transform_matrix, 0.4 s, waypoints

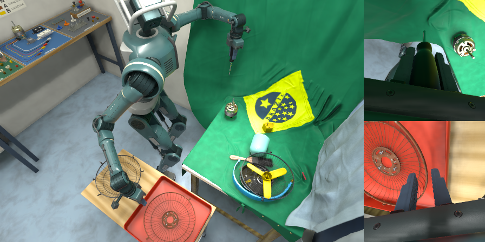R 61 -589 762, 31 -8 -95, -91 28 -32, 22. L 448 233 1047, 0 -1 -100, 45 -89 1, 29. Base. Camera 340 -892 1820, -12 61 -78, 99 15 -4
right matrix: -0.291 -0.906 0.308 0.061 -0.957 0.281 -0.076 -0.589 -0.017 -0.317 -0.948 0.762; gripper: 0.022
left matrix: 0.893 0.451 0.001 0.448 0.451 -0.893 -0.010 0.233 -0.004 0.009 -1.000 1.047; gripper: 0.029
base: 0.000 0.000 0.000

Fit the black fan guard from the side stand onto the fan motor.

right matrix: -0.290 -0.906 0.308 0.061 -0.957 0.281 -0.074 -0.588 -0.020 -0.317 -0.948 0.766
left gripper: 0.000
base: 0.000 0.000 -0.001
